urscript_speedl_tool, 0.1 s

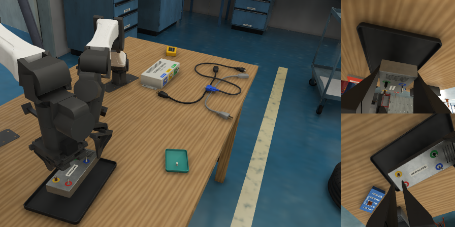R -237 515 555, 4 100 1, 59 -4 81, 15. L -182 571 676, -13 86 -50, 96 -1 -27, 64. Camera 635, 5 53 85, 100 -8 0

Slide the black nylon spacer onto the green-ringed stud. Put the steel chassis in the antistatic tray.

speedl(in_tool([0.000, 0.000, 0.000, 0.00, 0.00, 0.00]), a=5) # right
rq_move(205) # right
speedl(in_tool([0.037, -0.008, 0.043, 0.04, 0.06, -0.03]), a=5) # left
rq_move(73) # left
